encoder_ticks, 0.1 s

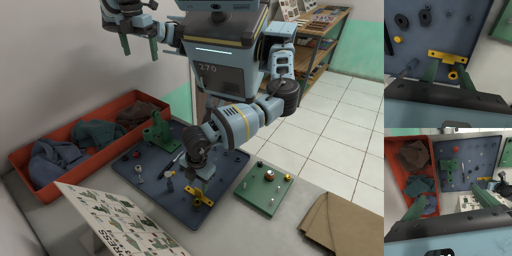R joints 142 24 -77 81 -68 116 -115, 483 -122 442, 0 0 -100, 0 100 0, 110. L joints 111 20 -96 60 90 -81 31, 635 167 78, 0 0 -100, 16 99 0, 46. Torso joints 413. Base. Camera 1013 390 701, -65 -40 -64, -49 87 -5
3659,2317,1175,2973,1271,3362,745,110,3314,2277,952,2729,3075,1127,2396,46,413,0,0,2048

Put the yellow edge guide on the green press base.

3659,2317,1175,2972,1271,3362,745,110,3304,2274,951,2722,3069,1135,2394,46,413,0,0,2048
